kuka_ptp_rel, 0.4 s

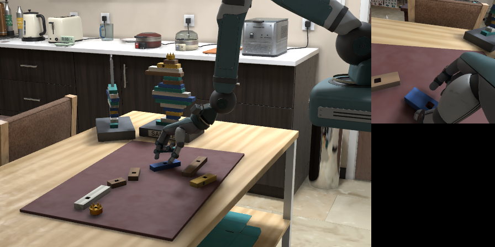R joints -18 51 124 -43 47, 545 195 40, 17 52 -84, 95 -31 0, 25, tips 15 19 124, 15 75 126, 6 44 74. Torso joints 688. Base. Camera -113 1377 526, 43 -86 -27, -90 -44 -1

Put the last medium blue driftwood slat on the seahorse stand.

PTP_REL {A1 -0.03, A2 2.58, A3 -1.17, A4 -1.43, A5 0.02}
GRIP(25.3)
